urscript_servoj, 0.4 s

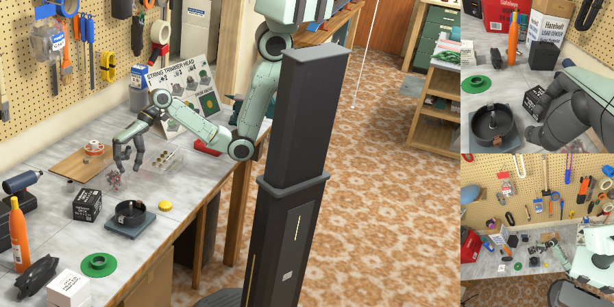R joints -56 4 121 30 -90 -3, 219 457 166, -35 14 -92, 25 97 5, 13, tips 19 34 148, 21 79 150, 8 52 89, -13 49 79. Torso joints 840. Base. Camera -1136 1157 1128, 66 -56 -50, -60 -80 10
servoj([-0.9710, 0.0660, 2.1150, 0.5212, -1.5700, -0.0524])
rq_move(227)
set_thumb([0.019, 0.034, 0.148])
set_index([0.021, 0.079, 0.150])
set_middle([0.008, 0.052, 0.089])
set_ring([-0.013, 0.049, 0.079])
set_torso([0.840])
set_base([0.000, 0.000, 0.0000])

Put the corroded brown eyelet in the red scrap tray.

servoj([-0.9979, 0.1017, 1.9861, 0.6464, -1.6167, -0.3088])
set_index([0.020, 0.079, 0.150])
set_ring([-0.013, 0.049, 0.080])
set_base([0.000, 0.000, -0.0003])
